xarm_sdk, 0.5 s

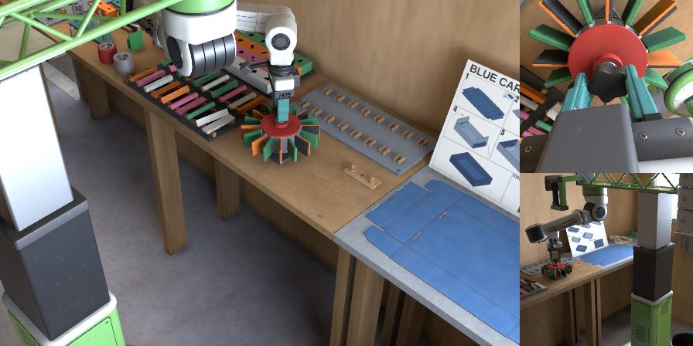R 645 81 120, 0 0 -100, -58 -82 0, 43. Base. Camera -415 -911 1161, 53 54 -65, 70 -71 -1
arm.set_servo_cartesian([644.8, 81.0, 119.5, -180.0, -0.2, -35.2])
arm.set_gripper_position(392)
base.move(0.0, 0.0, 0.0)

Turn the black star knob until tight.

arm.set_servo_cartesian([645.3, 79.4, 119.0, -180.0, -0.2, -100.4])
arm.set_gripper_position(307)
base.move(0.1, -0.1, 0.0)
